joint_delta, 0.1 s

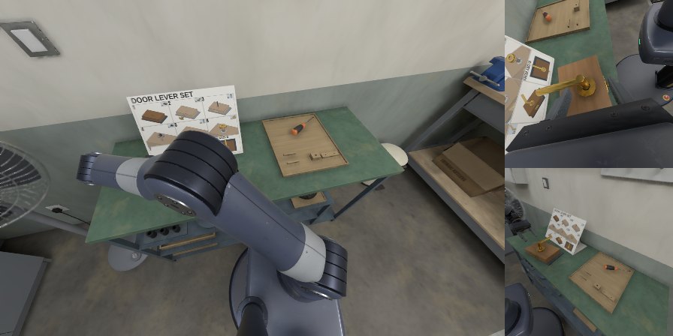R joints -73 49 60 -32 108 -42, 293 391 959, 33 -67 -67, -90 -44 0, 71. Torso joints 428. Camera 12 160 1442, 57 3 -82, 6 -100 0

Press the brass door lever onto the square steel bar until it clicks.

R491425575505504507539
